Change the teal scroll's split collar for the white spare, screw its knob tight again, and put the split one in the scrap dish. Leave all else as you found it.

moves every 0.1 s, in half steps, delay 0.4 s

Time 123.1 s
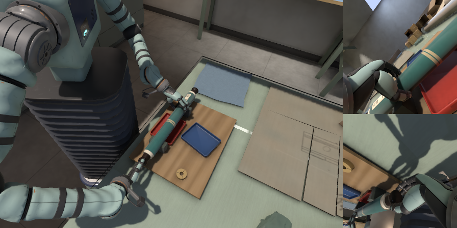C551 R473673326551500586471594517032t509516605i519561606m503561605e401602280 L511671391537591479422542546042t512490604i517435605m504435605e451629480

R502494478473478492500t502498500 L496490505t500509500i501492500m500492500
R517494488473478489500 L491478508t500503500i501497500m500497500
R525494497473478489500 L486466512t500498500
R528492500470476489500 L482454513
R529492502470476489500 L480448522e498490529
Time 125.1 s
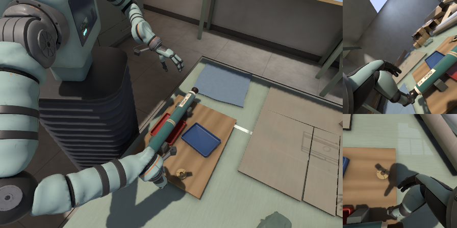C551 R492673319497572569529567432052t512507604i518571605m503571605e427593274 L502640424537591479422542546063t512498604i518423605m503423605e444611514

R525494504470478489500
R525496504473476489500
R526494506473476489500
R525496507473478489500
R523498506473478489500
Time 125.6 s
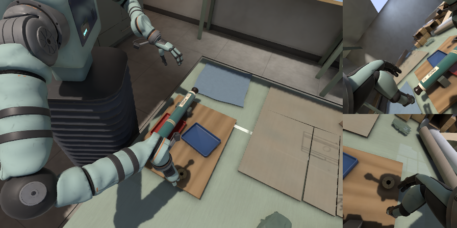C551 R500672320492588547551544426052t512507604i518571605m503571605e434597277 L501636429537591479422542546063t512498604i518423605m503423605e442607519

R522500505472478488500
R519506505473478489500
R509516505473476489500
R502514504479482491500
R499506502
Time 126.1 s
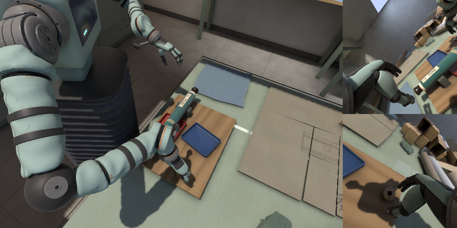C551 R507672320494598520570519431052t512507604i518571605m503571605e440602281 L501636429537591479422542546063t512498604i518423605m503423605e442607519

hold
hold
hold
hold
hold
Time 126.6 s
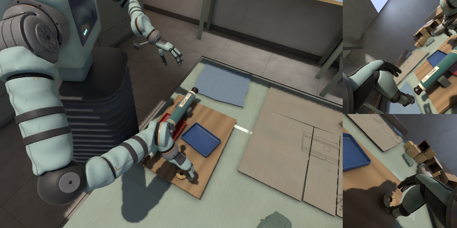C551 R511676320500600500582500442052t512507604i518571605m503571605e441606284 L501636429537591479422542546063t512498604i518423605m503423605e442607519

R498496499
hold
R497498500
R497498500
hold
R498500499
R498510499
R499520502
R499520502
R497516500
R497514500
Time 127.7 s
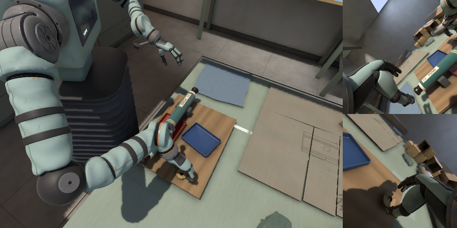C551 R511676320500600500581500442052t512507604i518571605m503571605e441606284 L501636429537591479422542546063t512498604i518423605m503423605e442607519

R498512499t500504500i500496500m500497500
R500506500t500510500i500491500m500491500
R499504502t500513500i500488500m500488500
Rt500505500i500497500m500499500
Rt501516497i499491498m500497499
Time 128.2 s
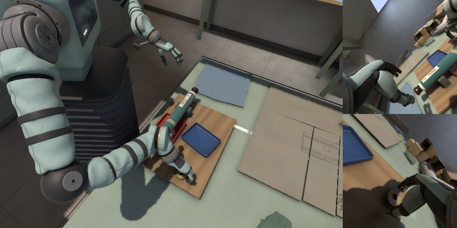C551 R510682320500600500581500442052t512507604i518571605m503571605e441608286 L501636429537591479422542546063t512498604i518423605m503423605e442607519

Rt503530491i499482495m500494498
Rt504537485i499475492m500488496
Rt503528491i499480495m500492498
Rt503525492i499479495m501491498
R498492499500498500500t503526492
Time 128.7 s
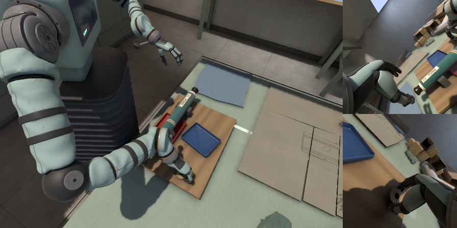C551 R511683320500600500581500442036t512515604i518564605m503564605e441609287 L501636429537591479422542546063t512498604i518423605m503423605e442607519

R497474500497492500500
R498456503496484499500
R496448512494474498500t503524492i499481495e504464475
R491448521491468498500t503523493m500493498
R487458533491464498500i499482495
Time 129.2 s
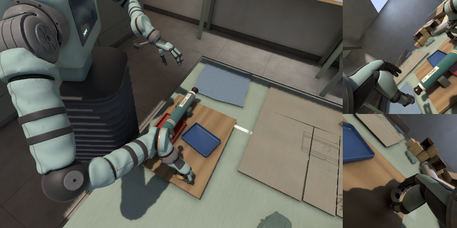C551 R511683320500600500582500442032t512518604i518563605m503563605e441609287 L501636429537591479422542546063t512498604i518423605m503423605e442607519

R481468543491464498500t503525492i499481495m500492498
R479472549491466498500t503526492i499480495m501492498
R480474548492466497500
R480474548494464498500
R480472548491464498500t503525492i499481495e515488497
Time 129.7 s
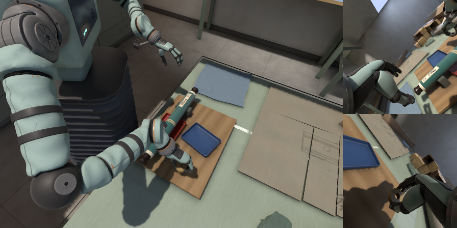C551 R509671324502600494594496465032t512518604i518563605m503562605e441601281 L501636429537591479422542546063t512498604i518423605m503423605e442607519

R480472548491464498500
R479472549491464498500
R479472549491466498500
R480474548493466499500
R477474548493464499500
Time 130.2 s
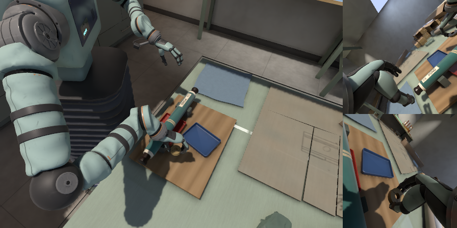C551 R504664337508599487600492499032t512518604i518563605m503562605e443599281 L501636429537591479422542546063t512498604i518423605m503423605e442607519

R479476549492464497500t503524493i499482495m500493498
R477482551492464497500e526498513
R477490551491466498500
R477502551493466499500
R477512551493464499500
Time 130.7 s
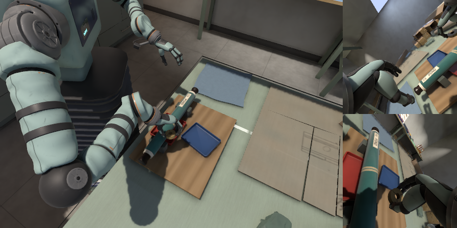C551 R498657351515597483594492533032t512518604i518563605m503562605e447598282 L501636429537591479422542546063t512498604i518423605m503423605e442607519

R480522545491464498500
R480530541491464498500
R482536539491464498500e525508523
R481538536493466499500e525506523
R484540533494466498500e525506523
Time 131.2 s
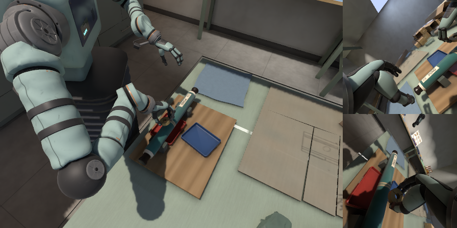C551 R493657365523595481577493563032t512518604i518563605m503562605e454600286 L501637429537591479422542546063t512498604i518423605m503423605e442607519

R486540530494468498500e523506523
R494536518496478499500
R501528506
R502514501499498502500
hold
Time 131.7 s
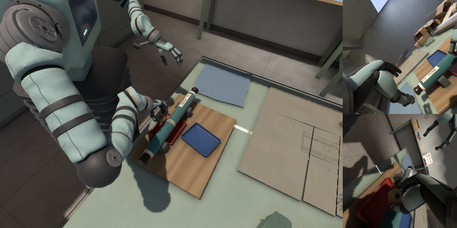C551 R489667376532593483552498586032t512518604i518563605m503562605e460603293 L501637429537591479422542546063t512498604i518423605m503423605e442607519

R498498499
hold
R498500499
R502510497
R507520495
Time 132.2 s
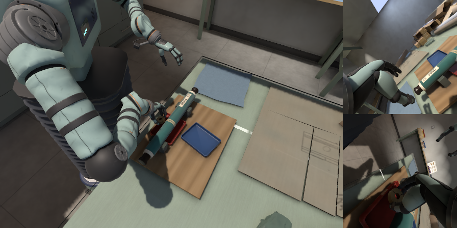C551 R489674378533593484543501590032t512518604i518563605m503562605e462604296 L501636429537591479422542546063t512498604i518423605m503423605e442607519

R505520497
R502516497
R502512497
R501510498t503518496i499487498m501495499
R498504499501502498500t501505499i500496499m500498499
R498498499501504498500t500499500i500501500m500501500
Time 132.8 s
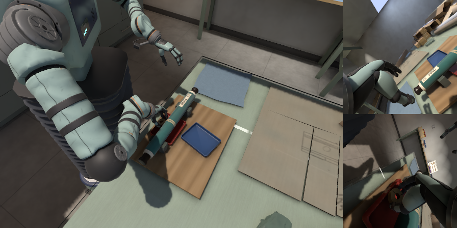C551 R490678377533593484543501590032t512518604i518563605m503562605e461605296 L501636429537591479422542546063t512498604i518423605m503423605e442607519

Rt500499500i500501500m500502500
Rt500499500i500502500m500502500
Rt500498500i500502500m500503500
Rt500493500i500506500m500506500
Rt500491500i500508500m500508500
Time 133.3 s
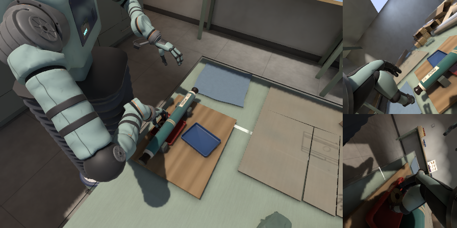C551 R491681377534593484544500590035t512516604i518564605m503563605e460607297 L501636429537591479422542546063t512498604i518423605m503423605e442607519

Rt501493500i500506500m501505500
Ri500502500
R497494500t501498500i499501500m500502500
R492476504t500494500i499505500m500506500
R485454506m500506500
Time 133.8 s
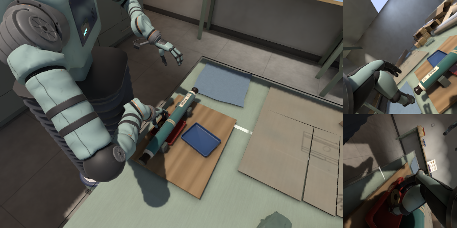C551 R491680377534593484544500590047t512510605i518570605m503569605e460607297 L501636429537591479422542546063t512498604i518423605m503423605e442607519

R482432504i500504500e510476485
R481420492e509464476
R479426465e494452457
R478438441e478440441
R479452437e472440445
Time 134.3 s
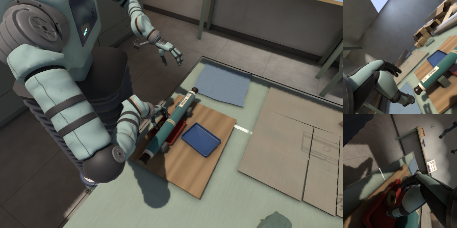C551 R489675378534593484544500590060t513503605i517576606m503575605e460606296 L501636429537591479422542546063t512498604i518423605m503423605e442607519

R481462444e472444452
R484470459
R487478474
R493488487
hold
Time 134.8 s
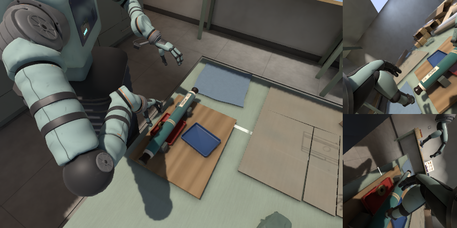C551 R484658368534593484544499590064t512501605i518577606m503577605e457592284 L501636429537591479422542546063t512498604i518423605m503423605e442607519

hold
hold
hold
hold
hold
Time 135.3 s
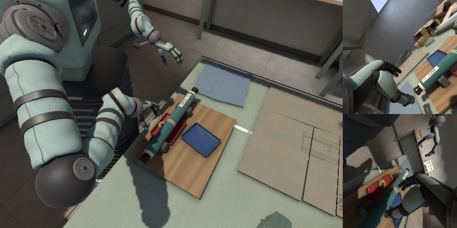C551 R481653361534593484544500590064t512501605i518577606m503577605e453585278 L501637429537591479422542546063t512498604i518423605m503423605e442607519

hold
hold
hold
hold
hold
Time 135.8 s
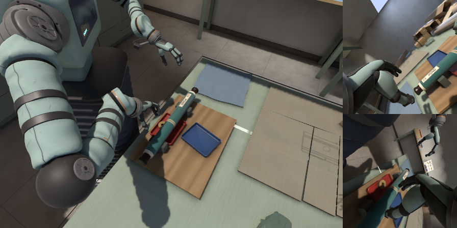C551 R481653361534593484544500590064t512501605i518577606m503577605e453585278 L501637429537591479422542546063t512498604i518423605m503423605e442607519

hold
hold
hold
hold
hold
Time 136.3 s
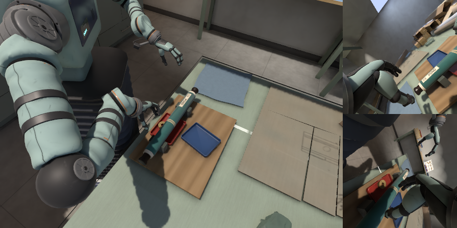C551 R481653361534593484544500590064t512501605i518577606m503577605e453585278 L501637429537591479422542546063t512498604i518423605m503423605e442607519

done
